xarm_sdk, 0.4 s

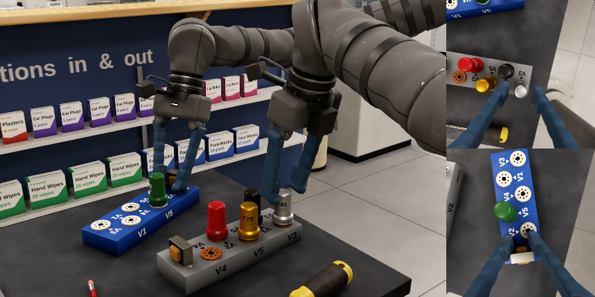R 696 -97 47, 19 29 -94, 85 -53 0, 27. L 509 39 95, 15 -20 -97, -80 -60 0, 42. Camera 615 708 407, -2 -94 -35, -100 3 -2
right.set_servo_cartesian([696.1, -97.1, 47.2, 179.9, -20.2, 57.8])
right.set_gripper_position(182)
left.set_servo_cartesian([509.2, 38.6, 94.5, 179.8, -14.7, -53.0])
left.set_gripper_position(287)

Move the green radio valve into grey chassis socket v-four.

right.set_servo_cartesian([694.8, -99.1, 28.3, 180.0, -19.9, 57.6])
right.set_gripper_position(0)
left.set_servo_cartesian([592.2, 6.2, 122.0, 179.7, -17.2, -50.9])
